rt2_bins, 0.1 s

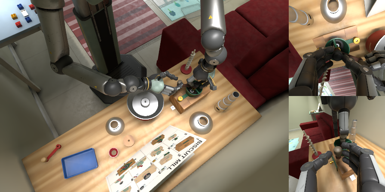R 579 -27 191, 50 81 -31, 85 -52 1, 25, tips 0 -21 144, 23 21 146, 0 21 146, -23 21 146. L 648 43 192, 0 0 -100, -51 -86 1, 23, tips 0 22 145, 23 -16 146, 0 -19 147, -23 -16 146. Base. Camera 741 -427 977, -26 28 -92, 70 72 2

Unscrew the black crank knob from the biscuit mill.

0 128 128 128 128 128 128 226 128 128 128 128 128 128 128 128 128 128 128 128 128 128 128 128 128 151 246 128 122 124 128 132 126 128 132 127 128 132 126 128 128 128
